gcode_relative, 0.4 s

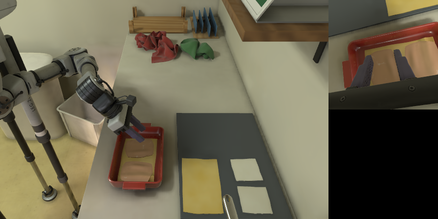R 642 236 980, 52 32 -79, 53 -85 0, 40. Base. Camera 1047 -235 1604, -42 64 -65, 84 55 0

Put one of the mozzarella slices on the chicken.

G91 G1 X89.6 Y11.1 Z-0.7 A0.6 B-0.9 C-0.5 S36.3
